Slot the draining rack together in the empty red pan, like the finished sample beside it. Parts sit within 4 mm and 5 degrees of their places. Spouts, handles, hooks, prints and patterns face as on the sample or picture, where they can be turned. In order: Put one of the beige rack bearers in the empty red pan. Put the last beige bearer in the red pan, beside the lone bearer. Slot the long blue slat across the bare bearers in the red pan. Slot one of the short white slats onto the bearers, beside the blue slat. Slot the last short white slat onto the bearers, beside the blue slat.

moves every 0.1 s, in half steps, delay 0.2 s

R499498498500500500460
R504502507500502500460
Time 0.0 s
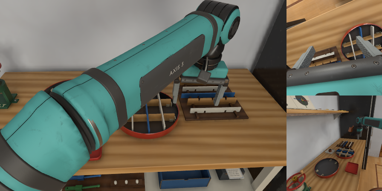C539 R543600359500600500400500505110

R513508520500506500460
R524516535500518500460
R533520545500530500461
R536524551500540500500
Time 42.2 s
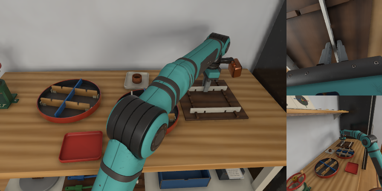C539 R579649440500600500493500600016

R499496498
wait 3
R499482498
R496462498
R489436497
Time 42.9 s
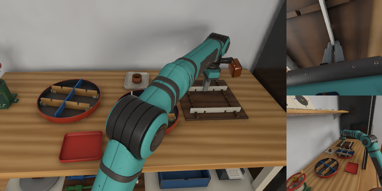C539 R579649440500600500493500600005

R475418494500498500500
R440426487500492500500
R406444481500484500500
R378468477500474500500
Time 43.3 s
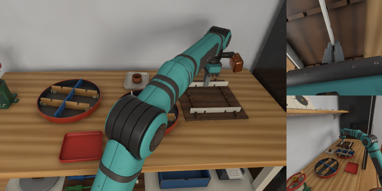C539 R578640440500600500492500600005

R368484473500466500500
R368494473500462500500
R368498473500460500500
R368496473501460502500
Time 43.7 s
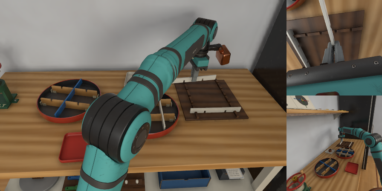C539 R559634436501600500479500598005

R367496475501462502500
R368496473501462502500
R368496473500462500500
R368496473500460500500
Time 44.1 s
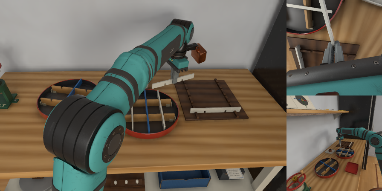C539 R536634432500600500455500589005

R367496475500462500500
R367496475501462502500
R367498475499462503500
R367498472499460503500
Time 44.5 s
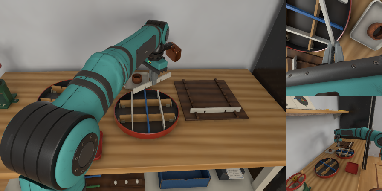C539 R513634428501600500435500576005

R367498472500460500500
R368496473500460500500
R368496473500462500500
R369498475501462502500
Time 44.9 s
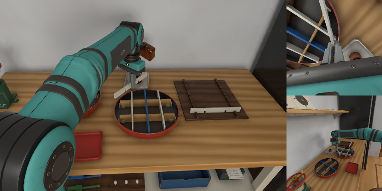C539 R489634423500600500419500558005

R368496473501462502500
R368498473499462503500
R369498475499462503500
R380504478499470503500
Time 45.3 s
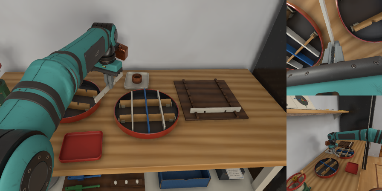C539 R466634419501600500407501537005

R397508482501478502500
R428512486500488500500
R456516490
R480512494
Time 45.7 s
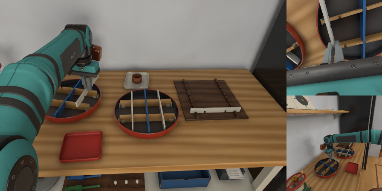C539 R444635415500600500402500517005

hold
R499498498501500502500
hold
hold
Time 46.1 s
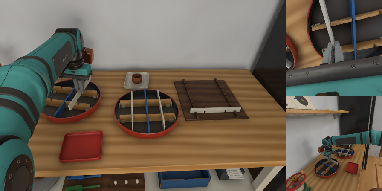C539 R438637414500600500401500515005

hold
hold
R502498499
R503498498
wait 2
R502498499
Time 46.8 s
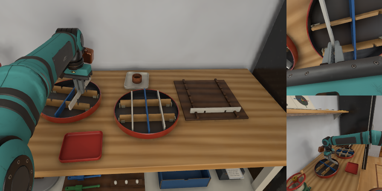C539 R438637414500600500401500515005

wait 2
R501510497
R501520497
R501526497
R501524497
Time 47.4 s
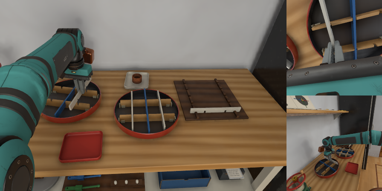C539 R439638414500600500401500515005

R501522497
R501520497
R500520500
R500522500
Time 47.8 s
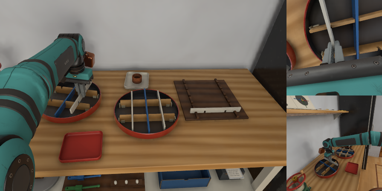C539 R439642414500600500401500515005

R500522500
R501520497
R501514497
hold
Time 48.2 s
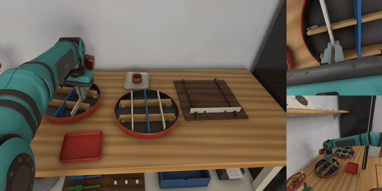C539 R439646414500600501401500515006

R501504497
hold
hold
R501504497500500500525
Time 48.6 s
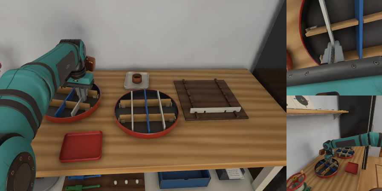C539 R439647414500600500401500515005

hold
hold
hold
R501486497
R500470500
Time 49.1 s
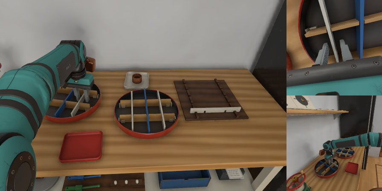C539 R439648414500600500401500515030

R509446499
R526424496502502499500
R555424494500510500500
R589442492500520500500
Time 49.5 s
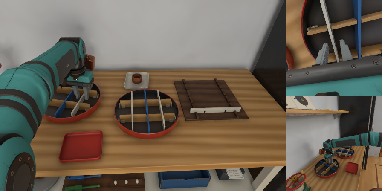C539 R439644414500600500401500515030

R614470490500530500500
R629488488500534500500
R631498487500536500500
R631502487499538498500
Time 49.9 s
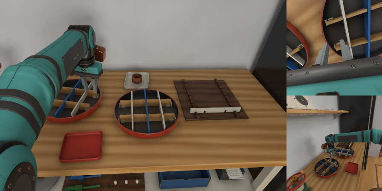C539 R452634413500600500403500525030

R631504487499538498500
R632502489499538498500
R632502489501538497500
R632504489501536497500
